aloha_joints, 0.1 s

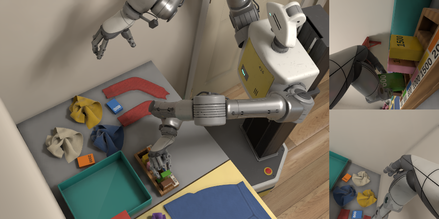R joints 154 40 -132 82 132 -56 48, 677 -82 484, 0 0 -100, 100 0 0, 104, tips 9 -10 133, 25 112 135, 7 113 135, -11 113 131. L joints 113 25 -128 99 -114 101 -78, 601 234 74, 2 82 -57, -89 -24 -38, 24, tips 14 -21 134, 17 -73 136, 7 -49 68, -11 -46 60. Torso joints 580. Base. Camera 873 760 1504, -22 -47 -85, -94 34 6
[1.964, 0.430, -2.239, 1.734, -1.993, 1.761, -1.354, 0.23, 0.014, -0.021, 0.134, 0.017, -0.073, 0.136, 0.007, -0.049, 0.068, -0.011, -0.046, 0.060, 2.686, 0.691, -2.304, 1.425, 2.312, -0.983, 0.842, 1.00, 0.009, -0.010, 0.133, 0.025, 0.112, 0.135, 0.007, 0.113, 0.135, -0.011, 0.113, 0.131, 0.580, 0.000, 0.000, 0.000]

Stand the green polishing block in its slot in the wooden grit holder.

[1.963, 0.432, -2.235, 1.730, -1.986, 1.752, -1.373, 0.08, 0.012, -0.036, 0.131, 0.019, -0.058, 0.132, 0.007, -0.049, 0.068, -0.011, -0.046, 0.060, 2.686, 0.692, -2.304, 1.426, 2.312, -0.983, 0.842, 1.00, 0.009, -0.010, 0.133, 0.025, 0.112, 0.135, 0.007, 0.113, 0.135, -0.011, 0.113, 0.131, 0.580, 0.000, 0.000, 0.000]
